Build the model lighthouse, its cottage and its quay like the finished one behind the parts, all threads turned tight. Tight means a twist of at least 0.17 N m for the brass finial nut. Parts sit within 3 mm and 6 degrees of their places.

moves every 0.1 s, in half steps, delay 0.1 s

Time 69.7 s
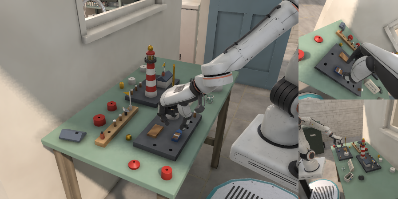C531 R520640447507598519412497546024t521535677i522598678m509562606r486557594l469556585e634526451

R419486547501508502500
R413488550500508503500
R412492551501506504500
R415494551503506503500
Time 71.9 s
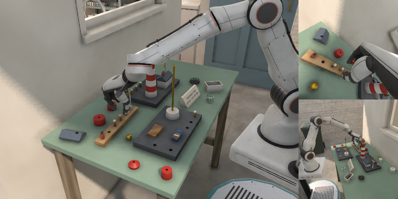C531 R465643478508598519419495558024t521535677i522598678m509562606r486557594l469556585e585538450

hold
R503496500
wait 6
R500510500
R500524500
R501532502502502499500
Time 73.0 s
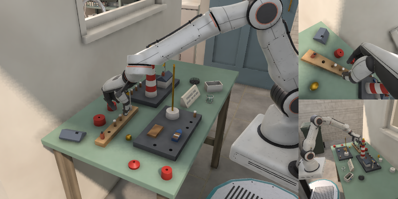C531 R465644478508598519419495558024t521535677i522598678m509562606r486557594l469556585e585539450

R503530500
R502520499
R503510500
R503502500
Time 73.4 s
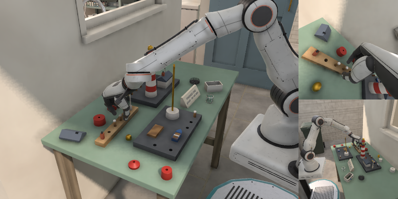C531 R465650478509598520419495559024t521535677i522598678m509562606r486557594l469556585e581540450

hold
R503498500
hold
Rt500504500i499497500
Rt500507500i499495500
hold
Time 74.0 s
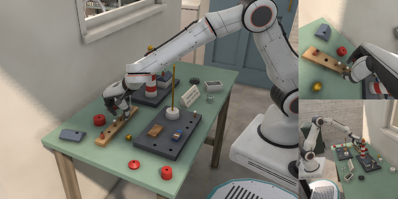C531 R465651478508598520419495559021t522537677i522597678m509562606r486557594l469556585e581541450

Rt500506500i500494500
Rt500505500i501494500
Rt500505500i501494500
Rt500505500i501494500
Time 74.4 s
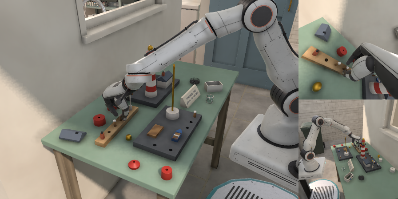C531 R465651478508598520419495559010t522545677i522590678m509562605r486557594l469556585e581541450

Rt500505500i500494500
Rt500505500i500494500
Rt499505500i500494500
Rt500506500i501494500
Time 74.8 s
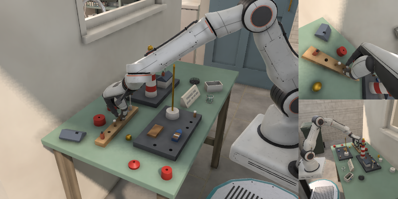C531 R465651478508598520419495559000t522551677i522583679m509562606r486557594l469556585e581541450

Rt500502499i500498499
Rt501505498i501495498m500500498r500500498l501500498
Rt501509496i501491496m500499495r500500496l501500496
Rt501511497i501490497r500500496
